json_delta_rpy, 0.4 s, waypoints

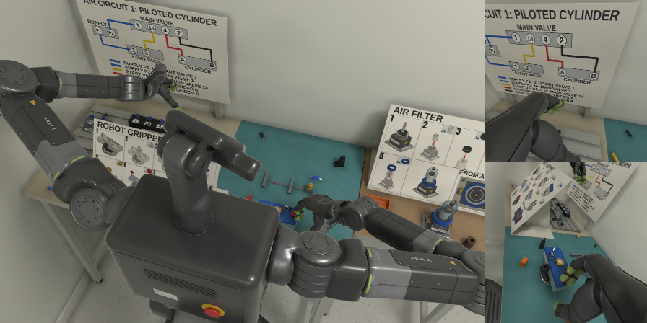R 296 -188 119, -7 20 -98, 64 76 11, 33, tips 15 22 124, 24 71 125, 6 71 125, -10 40 66, -21 39 60. L 531 302 271, 29 -51 -81, -87 -50 0, 96, tips 15 12 123, 21 -106 124, 4 -106 125, -13 -107 122, -28 -104 102. Base. Camera -355 -198 1159, 61 19 -77, 30 -95 0

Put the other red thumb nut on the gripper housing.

{"right": {"position": {"x": -63.5, "y": -114.1, "z": -67.6}, "rotation": {"roll": -11.3, "pitch": -4.2, "yaw": 4.1}, "thumb": {"thumb_x": 0.2, "thumb_y": 0.0, "thumb_z": 0.0}, "ring": {"ring_x": -0.1, "ring_y": 0.0, "ring_z": -0.1}, "little": {"little_x": 0.3, "little_y": -0.1, "little_z": 0.1}}, "left": {"position": {"x": -0.8, "y": -0.3, "z": 0.6}, "rotation": {"roll": 0.1, "pitch": 0.0, "yaw": 0.0}}, "base": {"forward": -0.1, "left": 0.0, "turn_left": 0.0}}
